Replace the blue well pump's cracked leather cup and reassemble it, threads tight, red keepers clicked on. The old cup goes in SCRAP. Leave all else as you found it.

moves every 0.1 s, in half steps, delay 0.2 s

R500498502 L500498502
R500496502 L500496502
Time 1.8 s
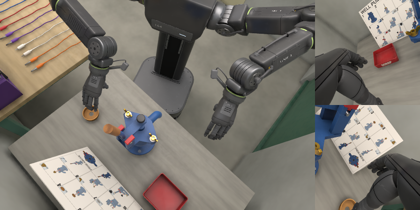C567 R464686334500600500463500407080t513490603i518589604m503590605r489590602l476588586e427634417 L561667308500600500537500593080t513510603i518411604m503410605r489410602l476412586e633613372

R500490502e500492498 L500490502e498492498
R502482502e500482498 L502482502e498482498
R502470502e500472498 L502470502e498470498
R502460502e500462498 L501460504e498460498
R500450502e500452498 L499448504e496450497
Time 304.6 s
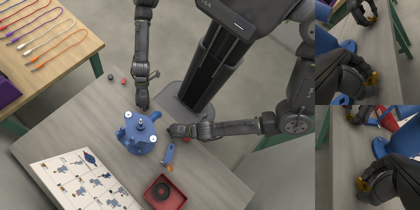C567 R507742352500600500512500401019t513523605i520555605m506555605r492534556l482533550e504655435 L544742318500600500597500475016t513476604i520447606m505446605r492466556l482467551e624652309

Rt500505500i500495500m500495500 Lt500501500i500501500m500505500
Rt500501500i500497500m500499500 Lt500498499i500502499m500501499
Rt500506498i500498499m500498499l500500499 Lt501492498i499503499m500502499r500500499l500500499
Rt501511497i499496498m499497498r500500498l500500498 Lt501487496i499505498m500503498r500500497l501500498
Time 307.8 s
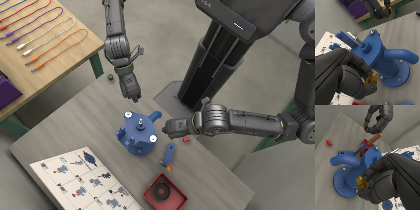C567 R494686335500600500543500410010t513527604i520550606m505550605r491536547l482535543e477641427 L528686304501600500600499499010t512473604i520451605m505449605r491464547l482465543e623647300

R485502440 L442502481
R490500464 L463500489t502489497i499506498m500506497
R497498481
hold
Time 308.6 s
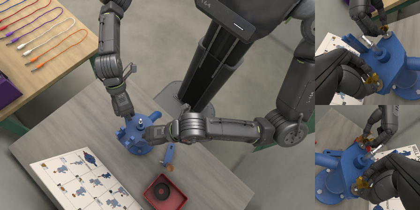C567 R490686321500600500543500410010t513527604i520550606m505550605r491536547l482535543e477642415 L514686299500600500600500499010t513474604i520452605m505450605r491464547l482465543e611648299

hold
R501500504 L502500500
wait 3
R502504502t501512497i498492497 L502504500
R504510503 L502508502
R504514503 L502512502
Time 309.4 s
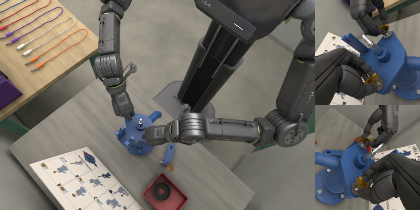C567 R490687321500600500543500410010t513527604i520550606m505550605r491536547l482535543e477642415 L514687298500600500600500499010t513474604i520452605m505450605r491464547l482465543e611648299

R504512501 L502512502
R502510500 L502510502
R500506502500502500500 L502506502500502502500
R500502502500514500500 L502504500500514502500
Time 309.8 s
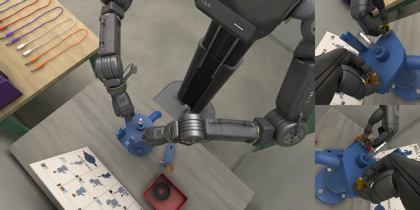C567 R490689321500600500543500410010t513527605i520549605m505550605r491536547l482535543e478643415 L514689299500600500600500499010t513474604i520451605m505450605r491464547l482465543e612649300

R500502502500528500500 L502502500500526500500
R500502500500540500500 L502502500500538500500
R500502500500544500500 L502502500500544500500
R500502500500546500500t501512496i499494498m500493497 L502500500500546500500
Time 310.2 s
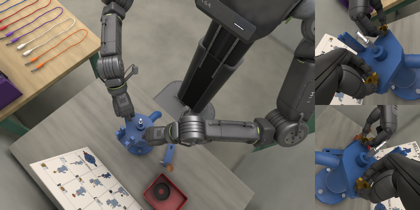C567 R490689321500600500535500406010t513527605i520549605m505550605r491536547l482535543e479644417 L514689299500600500600500490010t514473604i520451605m505450604r491464547l482465543e611647297

R500502500500544500500 L502500500500544500500
R500502502500532502500 L502500500500530500500
hold
L502500500500506500500t499488496i499507498m500504499
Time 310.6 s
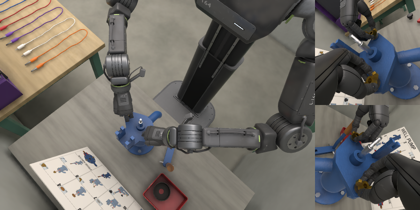C567 R491689321500600500511500401010t511527604i520548605m506550605r491536547l482535543e484648418 L514689299500600500594500466010t514473604i520451605m505450604r491464547l482465543e609644293

hold
R500500502500502500500t504512496i499495498
hold
Lt498489497i498508497m500505498
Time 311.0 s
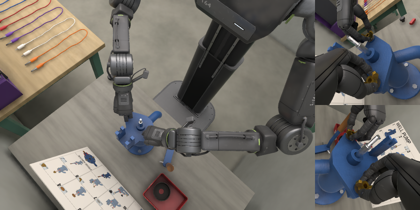C567 R490689321500600500506500400009t511527604i520548605m506550605r491536547l482535543e484648419 L514689299500600500593500462010t514473604i520450606m505450605r491464547l482465543e609643292

hold
Rt502506499i499497500m500497499 L500502502t499495499i499504499m500503499
Rt499500500i500499500m500499500 Lt501500500i501500500m499500500
R500502500t500499500i500501500m500501500 Lt501501500i500499500m500499500
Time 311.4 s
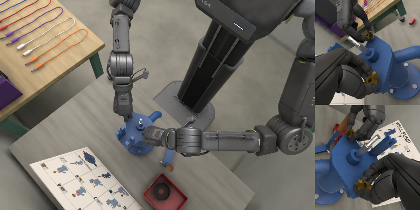C567 R490689321500600500506500400009t511527604i520548605m506550605r491536547l482535543e484648419 L514689299500600500592500462010t514473604i520451606m505450605r491464547l482465543e609643292

Rt500498500i500501500m500502500 Lt500501500i500498500m500498500
Rt500498500i500502500m500502500 Lt500502500i500497500m500497500
Rt500498500i500503500m500503500 Lt500502500i500497500m500497500
R502498502t501496500i500507500m500505500r500500502l500500501 Lt499505499i500493499m500495500r500500502l500500502
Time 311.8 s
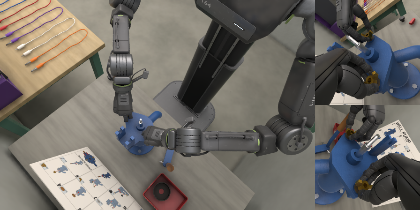C567 R490690321500600500506500400014t511524604i521550605m506552605r491536547l482535543e484648419 L514690299500600500592500462014t515475605i520449606m505448605r491464547l482465543e609644293

Rt501497500i499507500r500499503l500498505 Lt499504500i499495500r500501503l500501502
Ri499505500r500498506l500499504 Lt499502500r501503504l501502505
Rt501500500r500499503l500499502 Lt499500500r500501505l500501503
R502496500t501500500l501499502 L502496500
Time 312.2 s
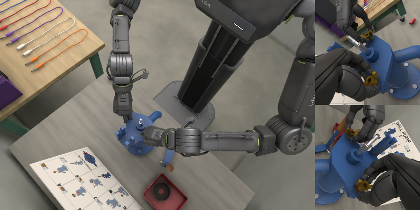C567 R490690321500600500506500400023t512521604i520557605m506557605r491535549l482534545e484648419 L514690299500600500593500462023t514479604i520443605m505443605r491465549l481466544e609644293

R502492500r500500502l501499503 L502490500r500500503l500500501
R502482500l501499502 L502480500r500500502l501500501
R502470502 L502470502l501500501
R502466502r500500502l500500501 L502468502r500500501l500500501
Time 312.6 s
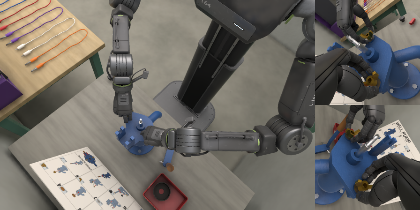C567 R490689321500600500506500400024t512521604i520558605m506557605r491534553l482533549e484648419 L514689298500600500593500462023t513479604i520442606m505443605r492466554l481467547e609643292

R502470502 L502472502r500500501l500500501
R502480502 L502480502l500500501
Rr500500501
Ll501500501
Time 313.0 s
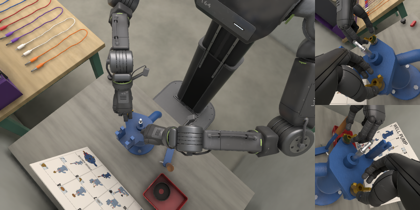C567 R490684321500600500506500400024t513521604i520558605m506557605r491534555l482532550e483647418 L514684299500600500593500462023t513479604i520442606m505443605r492466555l482467549e609642291

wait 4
R502498500
hold
hold
Lt499501501i500499500
Lt499508501i499491501m500506497
R500498502 Lt500519502i497480501m499518481
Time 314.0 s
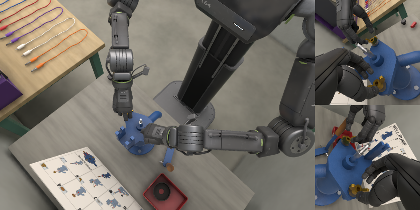C567 R490683321500600500506500400024t513521604i520558605m506557605r491534555l482532550e483647418 L514683299500600500593500462024t513479604i520442606m505443605r492466555l482467550e609642291

Lt500526500i495473499m500520468
Lt501524498i495478497m499512466
Lt500515497m501504476
Li497495498m501501491
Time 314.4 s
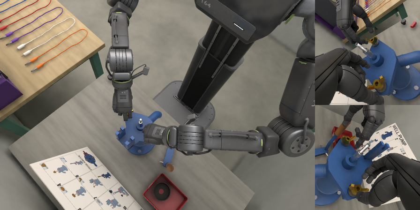C567 R490683321500600500506500400024t513521604i520558605m506557605r491534555l482532550e483647418 L514683299500600500593500462051t513503605i516416606m504463575r492466555l482467550e609642291

Lm501501495
hold
Rt500499500i500501500
Rt500493502i499509502m499493495
Rt500481501i497520501m498484481
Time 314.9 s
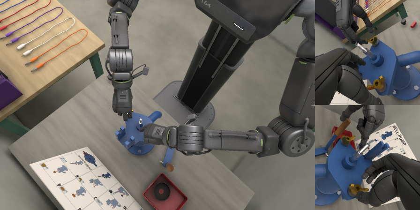C567 R490683321500600500506500400024t512521604i520558605m506557605r491534555l482532550e483647418 L514683299500600500593500462060t513510603i513411604m505464563r492466555l482467550e609642291

Rt500473500i496527499m499482468
Rt500475498i495522497m501488466
Ri495512497
Ri497504498m500498491
